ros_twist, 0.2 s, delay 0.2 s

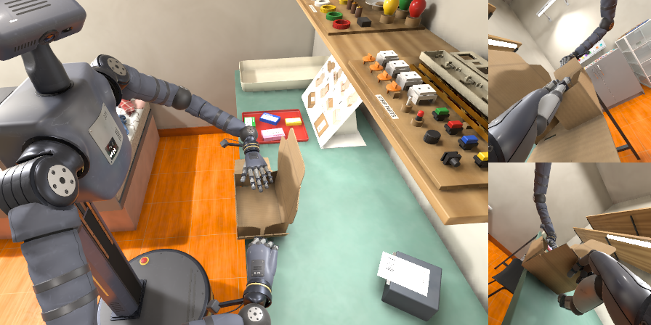R 497 -191 924, 30 65 -70, -1 73 68, 21, tips 15 21 124, 15 72 126, 6 44 74, -10 40 66, -22 39 60. L 490 106 854, 0 -59 -81, -12 80 -58, 28, tips 57 -103 75, 27 -144 97, 4 -150 106, -17 -145 97, -39 -123 84. Base. Camera 449 -629 1664, 2 74 -68, 100 -6 -4

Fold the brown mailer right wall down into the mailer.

right_twist: {linear: {x: 0.001, y: 0.110, z: 0.027}, angular: {x: 0.25, y: 0.01, z: 0.00}}
right_gripper: {position: 0.021}
right_thumb: {thumb_x: 0.000, thumb_y: 0.000, thumb_z: 0.000}
right_index: {index_x: 0.000, index_y: 0.000, index_z: 0.000}
right_middle: {middle_x: 0.000, middle_y: 0.000, middle_z: 0.000}
right_ring: {ring_x: 0.000, ring_y: 0.000, ring_z: 0.000}
right_little: {little_x: 0.000, little_y: 0.000, little_z: 0.000}
left_twist: {linear: {x: 0.000, y: 0.000, z: 0.000}, angular: {x: 0.00, y: 0.00, z: 0.00}}
left_gripper: {position: 0.030}
left_thumb: {thumb_x: 0.000, thumb_y: 0.000, thumb_z: 0.000}
left_index: {index_x: 0.000, index_y: 0.000, index_z: 0.000}
left_middle: {middle_x: 0.000, middle_y: 0.000, middle_z: 0.000}
left_ring: {ring_x: 0.000, ring_y: 0.000, ring_z: 0.000}
left_little: {little_x: 0.003, little_y: 0.004, little_z: 0.008}
cmd_vel: {linear: {x: 0.000, y: 0.000}, angular: {z: 0.00}}
